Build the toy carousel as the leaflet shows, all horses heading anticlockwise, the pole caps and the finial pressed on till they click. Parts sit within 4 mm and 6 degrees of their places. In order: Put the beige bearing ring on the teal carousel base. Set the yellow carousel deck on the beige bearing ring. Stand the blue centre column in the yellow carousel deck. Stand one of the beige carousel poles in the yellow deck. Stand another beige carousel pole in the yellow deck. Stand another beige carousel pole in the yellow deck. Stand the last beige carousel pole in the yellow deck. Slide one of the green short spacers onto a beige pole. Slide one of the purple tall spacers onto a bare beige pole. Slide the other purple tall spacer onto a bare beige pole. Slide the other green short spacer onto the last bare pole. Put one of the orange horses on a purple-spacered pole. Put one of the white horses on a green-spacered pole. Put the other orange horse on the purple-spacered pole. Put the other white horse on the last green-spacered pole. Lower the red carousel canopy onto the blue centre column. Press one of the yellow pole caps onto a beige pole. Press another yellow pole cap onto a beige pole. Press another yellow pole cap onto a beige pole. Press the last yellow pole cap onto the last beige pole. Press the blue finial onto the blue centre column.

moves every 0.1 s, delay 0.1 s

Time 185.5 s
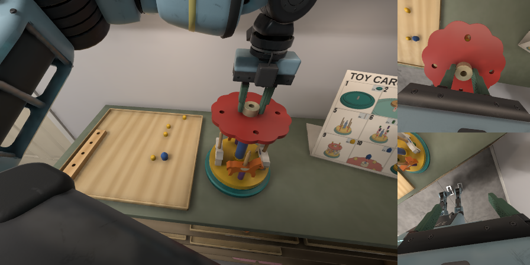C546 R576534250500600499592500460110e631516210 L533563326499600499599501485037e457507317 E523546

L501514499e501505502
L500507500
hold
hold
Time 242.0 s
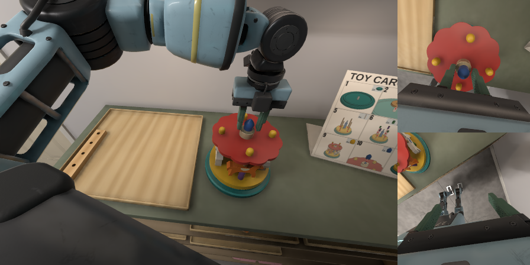C546 R576534250500600499592500460110e631516210 L534575326499600499599501488038e457514320 E523546

L499485500
L496476500
L488471500500500500540
L476472499500500500540
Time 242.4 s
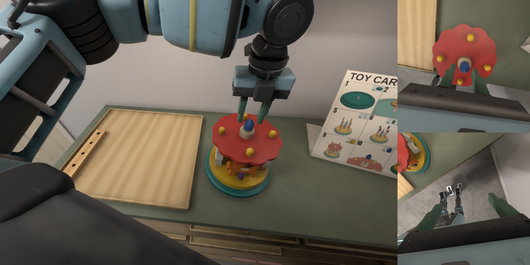C546 R576534250499600499592500460110e631516210 L531566326499600499599501488045e454511319 E523546

L462477498500500500535e464485499
L448486498e449490500
L443493497e444498500
L445496498e447502498
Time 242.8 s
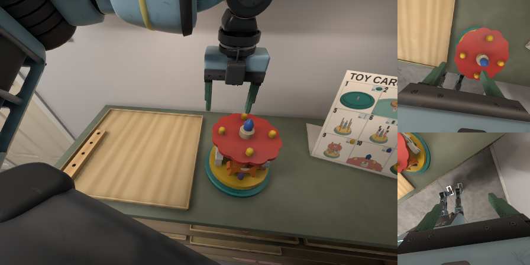C546 R576535250499600499592500460110e631516210 L511559325500600500599500488080e434507319 E523546

L455497498e458501495
L469498499
L482499499
L492499499
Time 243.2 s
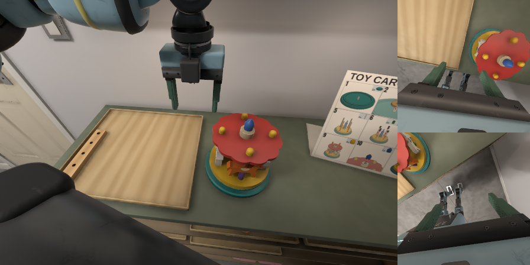C546 R576534250499600499592500460110e631516210 L497557325500600499599500488080e420508317 E523546

L498500500
hold
hold
hold
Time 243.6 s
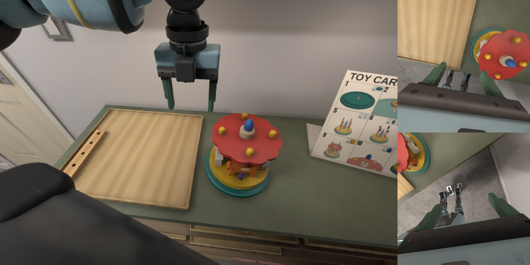C546 R576534250500600499592500460110e631516210 L496557325499600499599501488080e420508317 E523546

hold
hold
hold
hold
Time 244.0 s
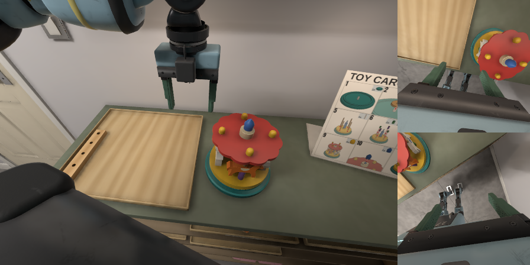C546 R576534250500600499592500460110e631516210 L496557325499600499599501488080e420508317 E523546

done
